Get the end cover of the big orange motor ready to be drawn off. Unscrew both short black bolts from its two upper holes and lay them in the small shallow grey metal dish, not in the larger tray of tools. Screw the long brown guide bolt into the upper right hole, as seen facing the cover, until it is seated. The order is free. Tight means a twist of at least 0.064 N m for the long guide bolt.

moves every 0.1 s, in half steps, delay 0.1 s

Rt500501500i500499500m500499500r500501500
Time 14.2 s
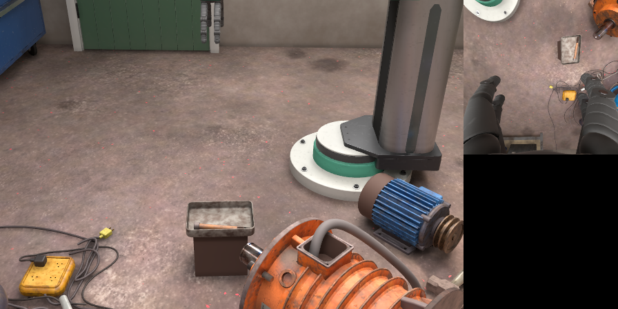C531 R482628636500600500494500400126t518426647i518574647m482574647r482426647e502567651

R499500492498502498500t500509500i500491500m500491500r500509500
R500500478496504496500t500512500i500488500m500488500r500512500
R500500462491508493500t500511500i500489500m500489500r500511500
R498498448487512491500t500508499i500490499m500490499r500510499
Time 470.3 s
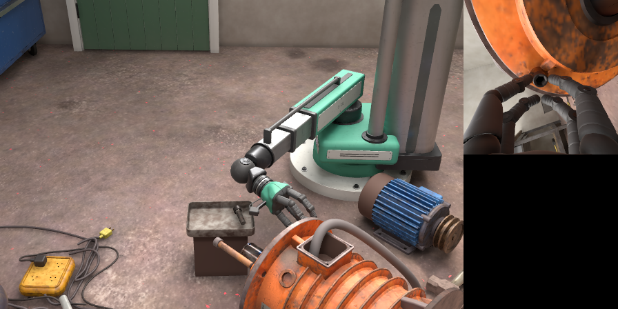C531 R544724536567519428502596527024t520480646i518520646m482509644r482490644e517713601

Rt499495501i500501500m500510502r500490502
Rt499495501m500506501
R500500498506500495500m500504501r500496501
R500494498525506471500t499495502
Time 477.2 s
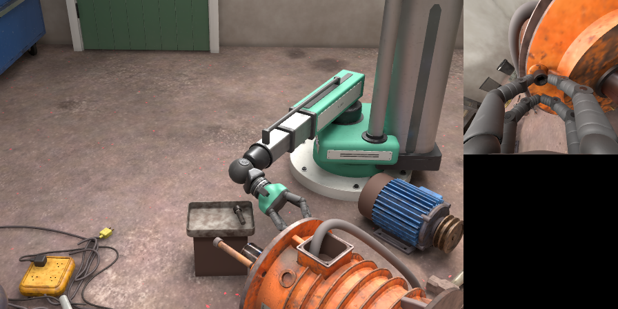C531 R542729537566525429434564461017t520484646i518517648m482505643r482493644e516713601

Rt500497500i500506500m500504500r500497500
Rt499494500i500508499m500511502r500490502
Rt499493500m500512502r500489502
Rt499497501i500509499m500511503r500490503
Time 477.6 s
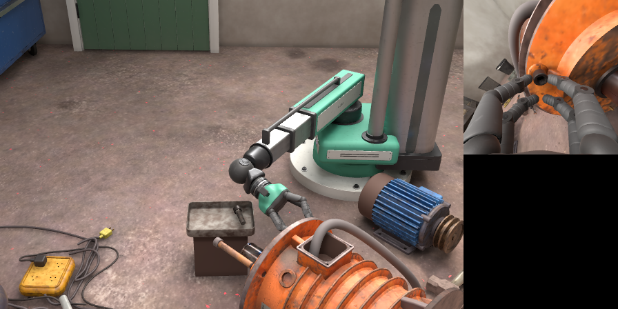C531 R542729537566525429433564461023t519478646i518517647m482512644r482487644e516713601

Rt500501501i500510500
Ri500510500m500504501r500496501
Ri500511500r500498500
Ri500511501
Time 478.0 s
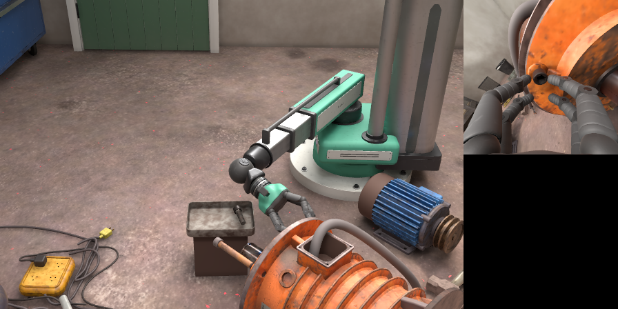C531 R542729537566526429433564461025t519478647i518519645m482521646r482479647e516713601

Ri500511502
Ri500511503
Ri500512503
Ri500512503
Ri500513504
hold
Ri500513504
R499500494i500513503
Ri500514503
R499500494507500493500
R502496498530510464500
R504490502557520433500i500515503
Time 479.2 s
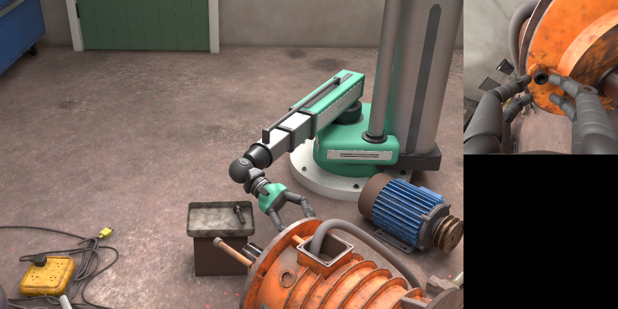C531 R542729537566525429434565462026t519478647i518520647m482522646r482478647e516713601

R506486501569524418500
R506484497571524414500i500515502
R503482494571524414500
R499482494571522414500i500501499
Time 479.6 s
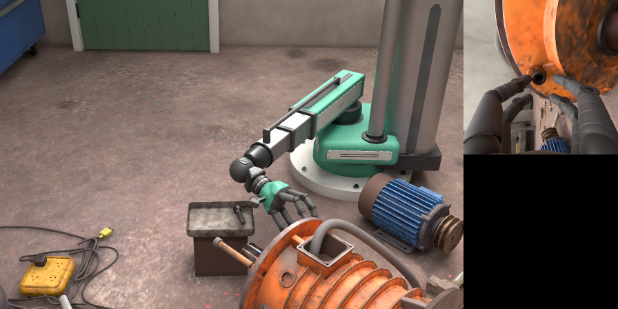C531 R543726538567521428479597509037t519478647i518531649m482522646r482478647e516713602

R497484494571518416500i500491498
R495484492569516418500i500488498
R495488489571516418500
R494490485568516424500t500505500m500496500r500504500
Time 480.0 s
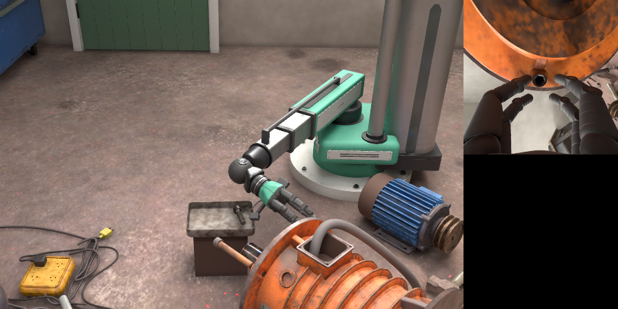C531 R543723536568515428542572555034t519478647i518528648m482522646r482478647e515713601

R497494490541510453500t500506499i500494499r500505500
R500498498514502484500t500506499i500494499m500496500
Rt500506500i500494500m500496500r500505500
Rt499500500i500495500m500496500r500505500
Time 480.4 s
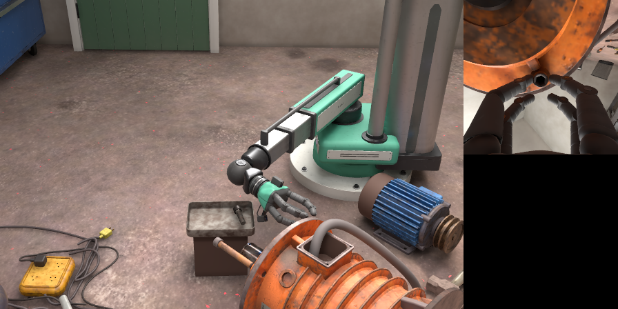C531 R542721534568513428566531568022t519482647i518520647m482518646r482482647e514713599

Ri500501500m500496500r500505500
Rm500496500r500505500
Ri500501499m500496500r500504500
Rt500502500i500498500m500499500r500501500
